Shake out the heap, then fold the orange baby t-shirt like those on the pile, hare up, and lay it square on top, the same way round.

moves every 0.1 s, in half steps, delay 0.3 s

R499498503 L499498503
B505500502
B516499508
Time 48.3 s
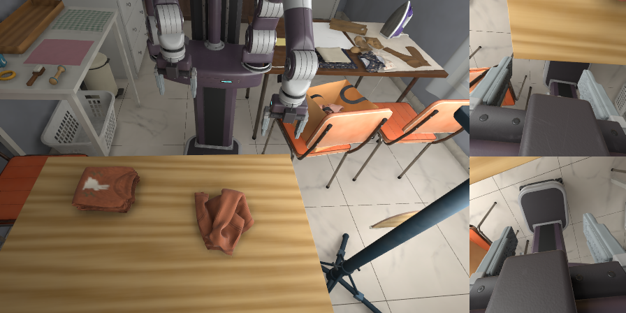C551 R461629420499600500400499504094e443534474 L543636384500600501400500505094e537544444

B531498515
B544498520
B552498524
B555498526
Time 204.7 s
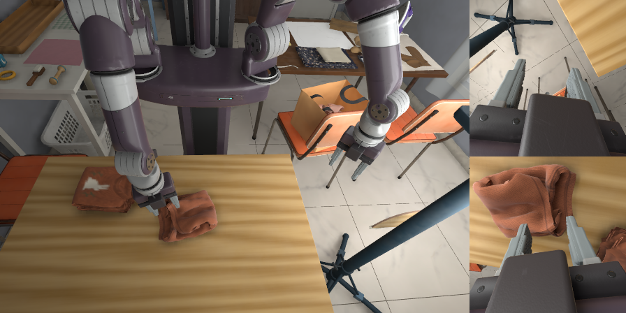C551 R463662332513599505407514465050e448544360 L588639355500600500425500566059e557532394

R498500505498484501500
R497502508498470501500
R498502510496464502500
R498502510496464502500
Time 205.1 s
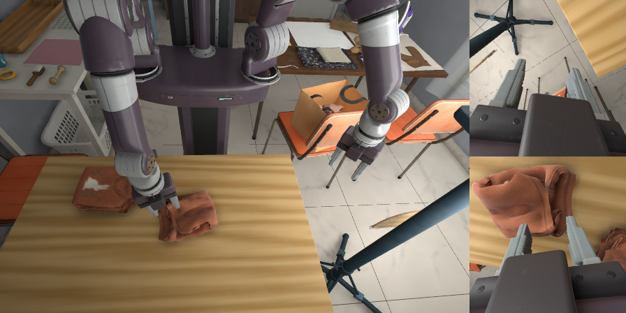C551 R462662332512599505409513460050e448544360 L588639355500600500425500566059e557532394

R496504511496464502500
R496504511496462502500
R496504511496462502500
R496504511498464501500
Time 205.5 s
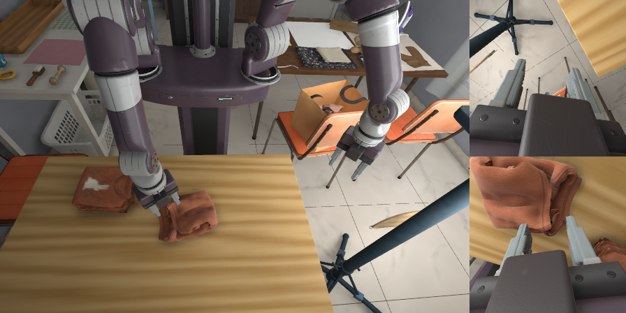C551 R462663333510599506423511437050e449544360 L588639355500600500425500566059e557532394

R497504513498464501500
R497504513496464502500
R497504513496462502500
R498504510496462502500
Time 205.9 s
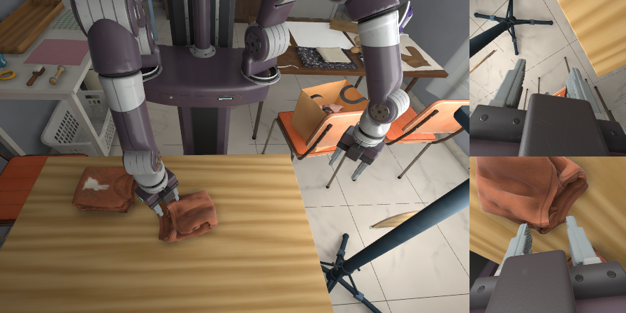C551 R462665336507600506446509416050e450545361 L588639355500600500425500566059e557532394

R498506510496464502500
R496506511496464500500
R496506511496464500500
R496506511496462502500
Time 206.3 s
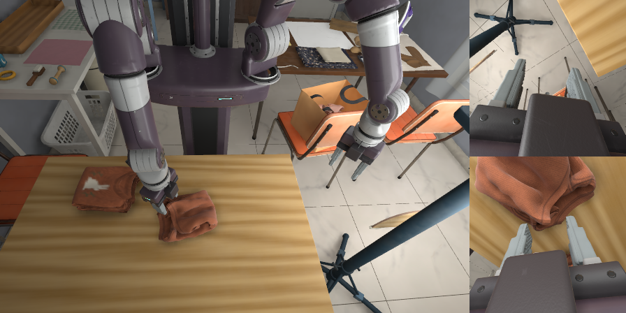C551 R462666337504600505468506405050e452545361 L588639355500600500425500566059e557532394

R498506510496462502500
R498508510496464502500
R497508508496464502500
R498508505496464502500
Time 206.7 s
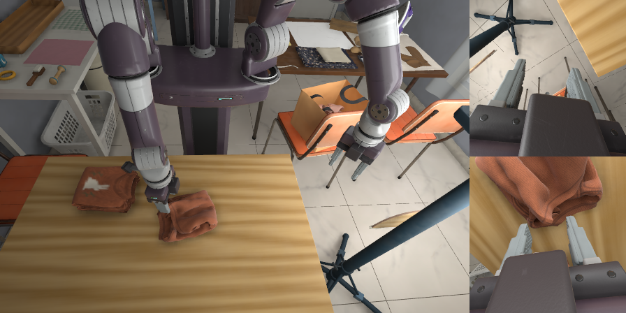C551 R461668339502600503499503400050e453546362 L588639355500600500425500566059e557532394

R498508505496464502500
R498508505496466502500
R498512505498476501500
R499514503
